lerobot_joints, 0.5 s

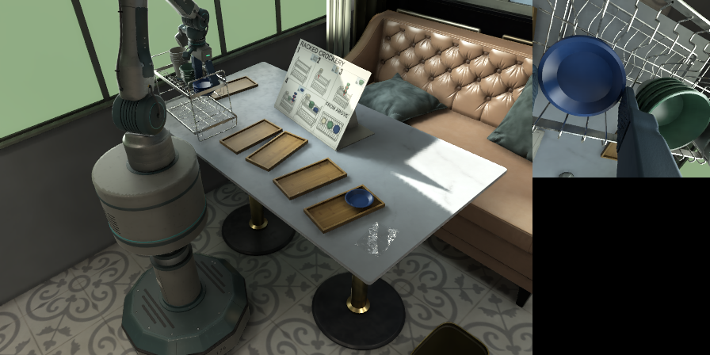R joints -31 14 122 14 41 15, 395 264 948, -1 18 -98, -9 98 18, 87. Torso joints 120. Base. Camera -389 -1217 1717, 46 64 -62, 78 -63 -7
{"j1.pos": -30.9, "j2.pos": 13.6, "j3.pos": 121.6, "j4.pos": 13.8, "j5.pos": 40.9, "j6.pos": 15.4, "grip.pos": 96, "t1.pos": 120.0, "forward.pos": 0.0, "left.pos": 0.0, "turn_left.pos": 0.0}

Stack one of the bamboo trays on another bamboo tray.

{"j1.pos": -31.0, "j2.pos": 14.0, "j3.pos": 121.7, "j4.pos": 13.9, "j5.pos": 40.4, "j6.pos": 15.4, "grip.pos": 100, "t1.pos": 120.1, "forward.pos": 0.0, "left.pos": 0.0, "turn_left.pos": 0.0}
